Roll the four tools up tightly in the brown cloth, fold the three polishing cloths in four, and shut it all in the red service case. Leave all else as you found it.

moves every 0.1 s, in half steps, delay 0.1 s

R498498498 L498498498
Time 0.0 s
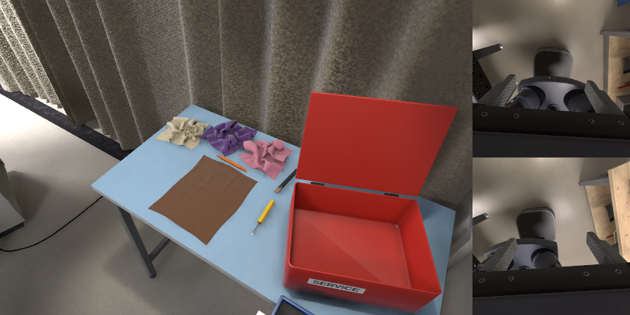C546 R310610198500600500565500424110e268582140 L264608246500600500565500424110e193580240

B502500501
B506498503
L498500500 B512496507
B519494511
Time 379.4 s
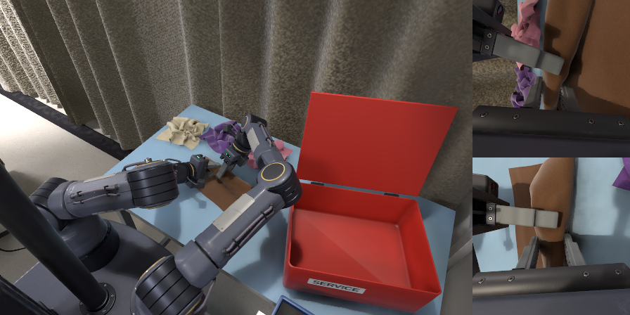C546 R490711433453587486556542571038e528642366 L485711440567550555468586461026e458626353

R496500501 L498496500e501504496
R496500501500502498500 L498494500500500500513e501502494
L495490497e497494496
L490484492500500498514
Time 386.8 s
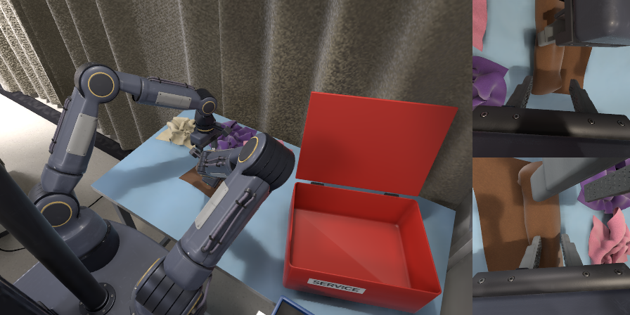C546 R489710433509583556554449567031e517609353 L477698442499600492438493422058e415603416

Re542542499
Re552554497
Re552558495
Re550564495
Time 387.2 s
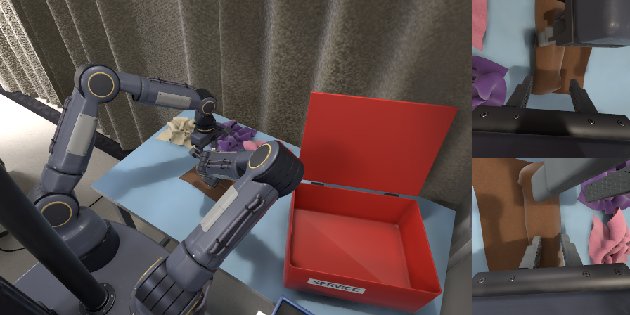C546 R489710433509583555554449567031e526617352 L477698442500600492438493422058e415603416

Re548568496
Re538558497
hold
hold
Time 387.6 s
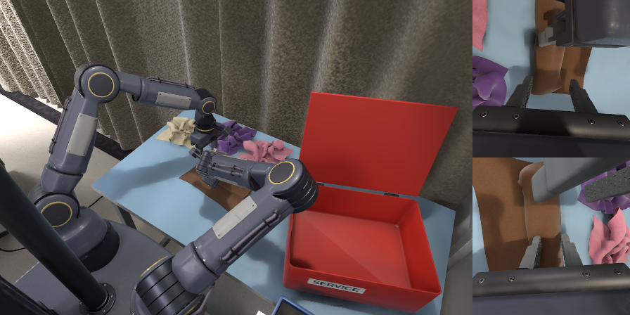C546 R489710433509583555554449567031e533627351 L477698442500600492438493422058e415603416

hold
hold
hold
hold
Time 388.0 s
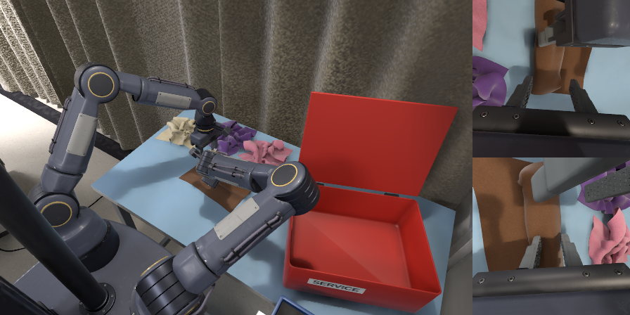C546 R489710433509583556554449567031e533627351 L477698442499600492438493422058e415603416

hold
hold
R499502496 L500498498500500500503
R499500494 L500500498500500498500
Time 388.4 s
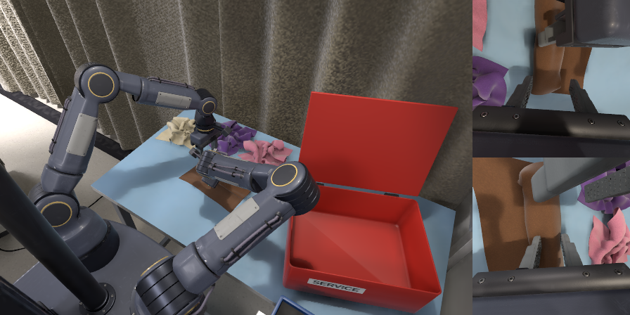C546 R489710433509583556554449567031e533627351 L477698442499600492438493422058e415603416

R498494490 L498500500
R498488486500502498492 L498500500501500496503
R495480483 L500500500501500494500
R490478479501500496500 L502502498501500492503
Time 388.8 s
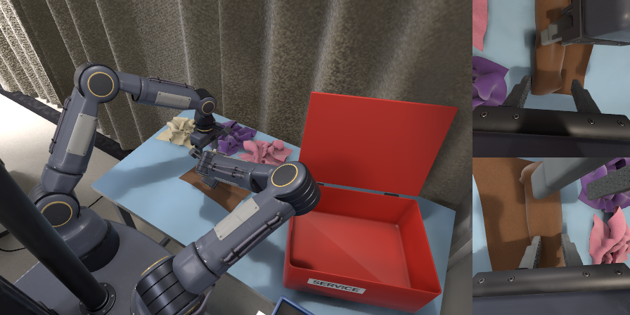C546 R489709431510583555554449567032e532624349 L477698442502600492438495422064e413602416

R487482474503502493500 L505504495499500492500
R480488469504504489493e489490508 L508508490498500490500
R474494468504506487500e483494521 L512510488498500490500
R470500469504506485493e479498532 L512512488498500490500
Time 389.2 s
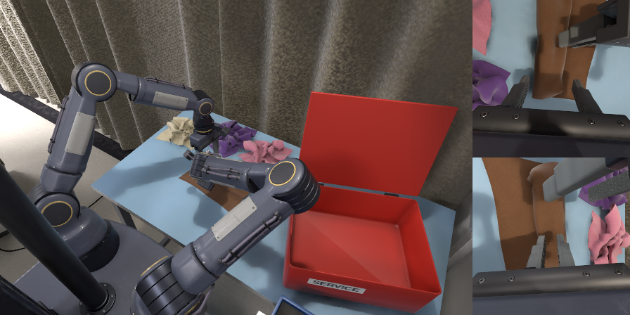C546 R486706426515581557552445565016e530621350 L478700441508599491438498422067e412602417

R473508472504506487500 L512514488496500490500
R478514477504504489497 L510516490497500492500
R485520484 L508514490
R488524488501500496497 L507514491
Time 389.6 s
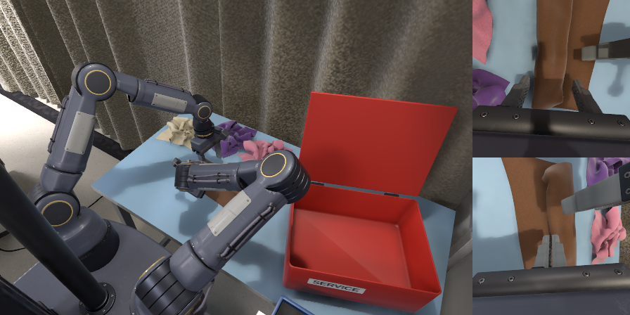C546 R481707421523578558550439562001e527622355 L481702439513599489438499422067e412603418

R492526491 L505514493
R493522493 L503512495
R495514495 L502506498
R497508494 L500502498
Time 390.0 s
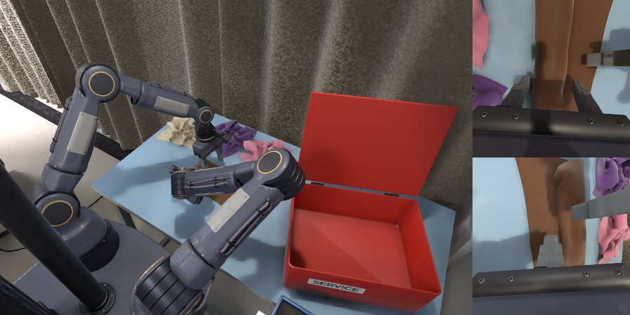C546 R479713419525577558549438562000e526626360 L482706438513599489438499422067e414605418

R497504496 L500502498
hold
hold
hold
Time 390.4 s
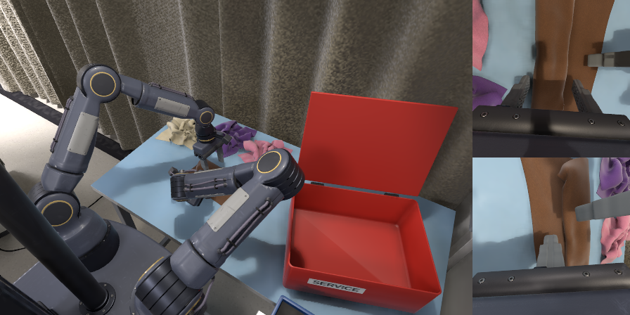C546 R479714419525577558549438562000e526626360 L482706438513599489438500422067e414605418

Le493506509
Le482516525
Le472524537
Le469528542
Le471532542
